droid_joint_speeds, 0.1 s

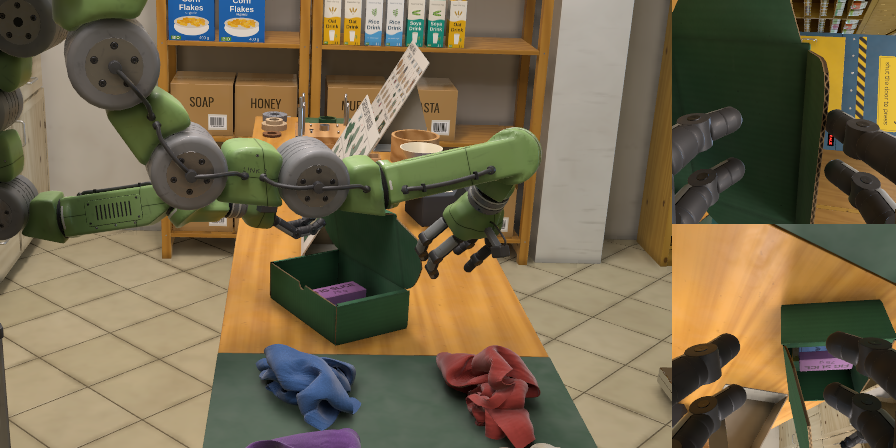R joints 14 33 37 30 164 134 -56, 633 -200 1010, 0 55 -84, -100 1 0, 52, tips 19 -34 147, 18 34 146, -18 34 146, -18 -34 147. L joints -33 -30 25 106 108 44 49, 535 66 1045, 99 0 -14, 14 1 99, 50, tips 18 32 147, 18 -34 147, -18 -34 147, -18 36 148. Torso joints 785. Base. Camera -312 -1418 1592, 49 81 -33, 86 -50 3

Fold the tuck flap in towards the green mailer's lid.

[0.00, 0.01, -0.01, -0.01, 0.00, -0.01, 0.00, 0.58, 0.000, 0.000, 0.000, 0.000, 0.000, 0.000, 0.000, 0.000, 0.000, 0.000, 0.000, 0.000, 0.63, -0.26, 1.09, 0.06, 1.72, 1.65, -2.42, 0.63, 0.000, 0.000, 0.000, 0.000, 0.011, -0.005, 0.000, 0.012, -0.003, 0.000, -0.057, -0.006, 0.000, 0.000, 0.000, 0.00]
